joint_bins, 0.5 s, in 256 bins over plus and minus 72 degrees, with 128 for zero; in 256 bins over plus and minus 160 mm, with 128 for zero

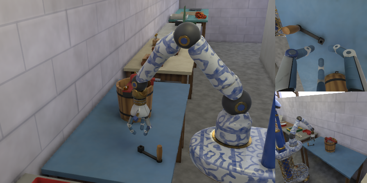R joints -15 32 -27 115 23 38 2, 471 -51 122, 0 0 -100, 88 -48 0, 42, tips 0 -29 147, 25 15 146, -25 14 146. Torso joints 523. Base. Camera 191 1034 814, 24 -89 -40, -97 -25 -2

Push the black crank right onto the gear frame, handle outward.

133 136 133 129 133 120 124 77 128 128 128 128 128 128 128 128 128 128 128 128 128
